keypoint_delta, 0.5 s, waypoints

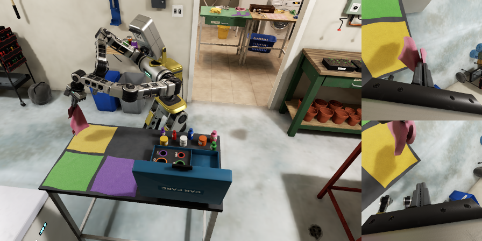R -527 808 1197, -39 92 1, -79 -34 52, 0. L -611 809 1067, -39 92 0, -79 -33 52, 2. Base. Camera 1040, 2 65 76, 100 -4 0

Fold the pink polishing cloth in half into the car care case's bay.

R501501496503501499495498504 L500500494503502498496499503 B519500563
